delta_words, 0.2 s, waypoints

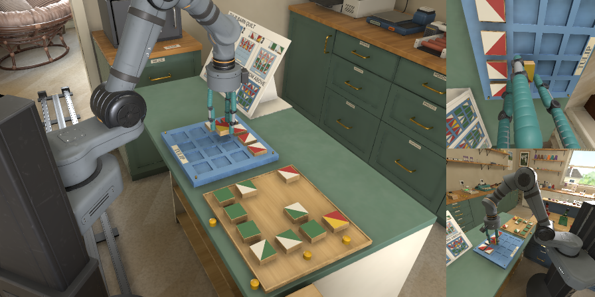R 1 604 968, 0 100 0, -31 0 -95, 54. Base. Camera 671, 0 58 81, 100 0 0

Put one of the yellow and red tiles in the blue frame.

R left 5 down 5 away 7 tipaway 0 close 9 B500500500
